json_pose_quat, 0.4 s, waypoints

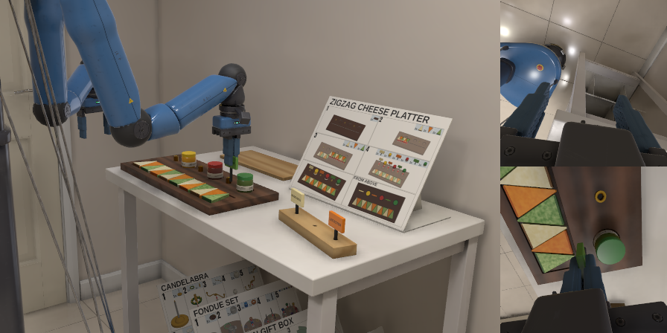R 486 -113 112, 0 -1 -100, 99 13 0, 7. L 251 462 92, 0 0 -100, 94 34 0, 85. Base. Camera -188 -1522 520, 45 86 -26, 89 -46 2
{"right": {"position": [0.486, -0.113, 0.112], "rotation": [0.001, 0.659, 0.752, -0.002], "gripper": 0.007}, "left": {"position": [0.251, 0.462, 0.092], "rotation": [0.001, -0.574, -0.819, -0.001], "gripper": 0.085}, "base": [0.000, 0.000, 0.000]}

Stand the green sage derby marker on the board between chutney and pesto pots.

{"right": {"position": [0.514, -0.042, 0.112], "rotation": [0.000, 0.644, 0.765, 0.001], "gripper": 0.004}, "left": {"position": [0.252, 0.462, 0.092], "rotation": [-0.003, -0.574, -0.819, 0.001]}, "base": [0.000, -0.001, 0.000]}
